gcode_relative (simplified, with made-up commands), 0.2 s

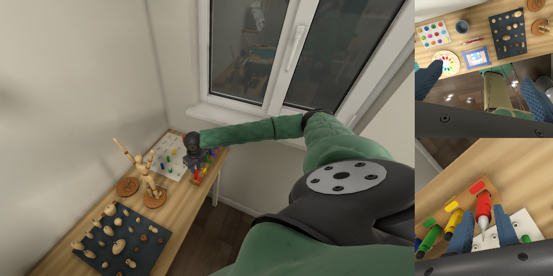R 604 -330 897, 0 0 -100, -8 100 0, 28. L 563 309 1551, 0 0 -100, 0 -100 0, 110. Base. Head -37 43. Camera 128 -49 1652, 58 -43 -69, -60 -80 0

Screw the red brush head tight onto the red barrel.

T1 G91 G1 X0.1 Y0.4 Z-0.3 A0.0 B0.1 C-12.4 S17.5
